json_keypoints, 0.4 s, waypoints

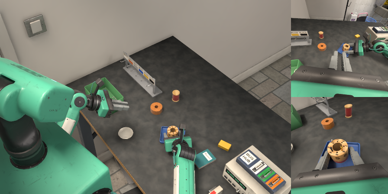R 665 62 19, 53 68 -50, 79 -61 0, 58. L 532 215 208, 76 -45 -47, -50 -86 0, 12. Camera -70 -477 1210, 50 48 -72, 68 -74 -2
{"right": {"points": [601.9, -20.4, 78.7, 634.7, 85.6, 18.5, 696.2, 38.0, 18.5]}, "left": {"points": [439.9, 268.2, 263.5, 523.5, 200.8, 207.7, 539.5, 228.3, 207.6]}}

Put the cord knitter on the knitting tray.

{"right": {"points": [597.9, -26.2, 84.1, 630.5, 80.0, 24.2, 692.2, 32.6, 24.4]}, "left": {"points": [440.0, 269.0, 263.0, 523.5, 201.1, 207.7, 539.7, 228.4, 207.7]}}
